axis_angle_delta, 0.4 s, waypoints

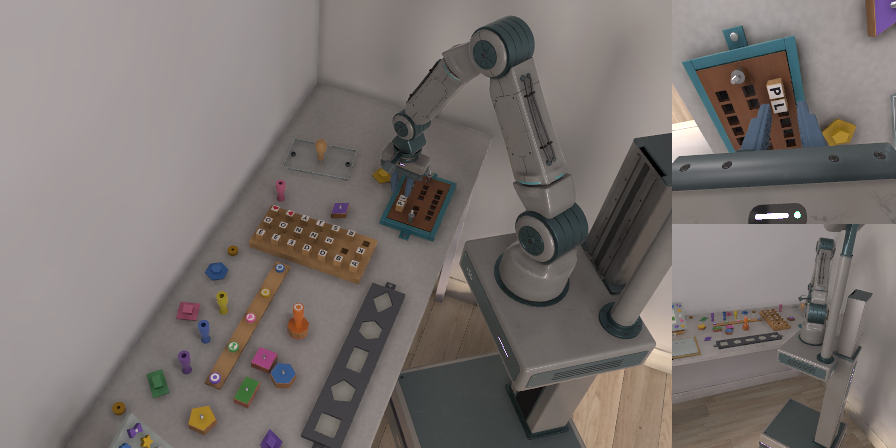R 237 -371 79, -1 0 -100, 73 -68 0, 28. Base. Camera 771 822 1413, -19 -63 -75, -97 24 5

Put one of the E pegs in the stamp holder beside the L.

position: 9.4 2.7 1.3; rotation: 0.00 0.00 -1.00 25.5
base: 0.0 0.0 0.0
